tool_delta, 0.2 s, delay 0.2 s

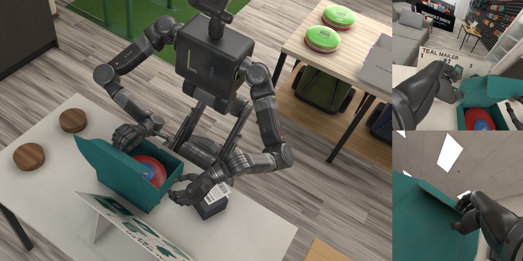R -153 1126 788, -54 17 -82, -10 -99 -14, 35, tips 15 24 124, 21 74 124, 4 74 124, -12 70 122, -28 70 109. L 36 1077 624, -76 57 30, 37 -1 93, 30, tips 15 -25 124, 21 -69 125, 4 -69 125, -13 -70 122, -28 -72 109. Base. Camera 1378, 8 78 62, 99 -10 0

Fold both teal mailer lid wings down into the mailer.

R499513464502500500496t500500500i500497501m499496500r500501500l500502500 L500499501500500500501t500500500i500500500m500500500r500499500l500500500 B500500500
